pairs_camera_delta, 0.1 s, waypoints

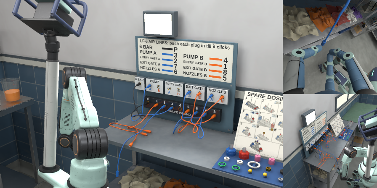R -181 376 1758, 79 59 15, 1 24 -97, 16, tips 0 -32 146, 6 3 146, -8 5 147. Base. Camera 1677, -3 -95 -32

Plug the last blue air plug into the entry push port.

position x=+16 y=+44 z=+16 rotation rx=-0.2 ry=-0.4 rz=+0.0 grip=-1 thumb thumb_x=+0 thumb_y=+0 thumb_z=+0 index index_x=-1 index_y=+0 index_z=+0 middle middle_x=+2 middle_y=+0 middle_z=-1 | base forward=+0 left=+0 turn_left=+0.0
